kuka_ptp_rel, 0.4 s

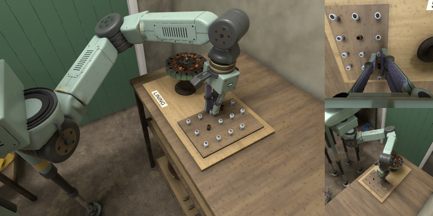R joints -42 106 74 104 70 101 118, 674 -103 53, -1 0 -100, 8 100 0, 10. Torso joints 452. Base. Camera 354 -401 501, 30 62 -73, 87 -49 -6

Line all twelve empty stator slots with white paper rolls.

PTP_REL {A1 0.23, A2 2.28, A3 -2.54, A4 -3.16, A5 -2.30, A6 2.75, A7 1.40}
GRIP(7.4)
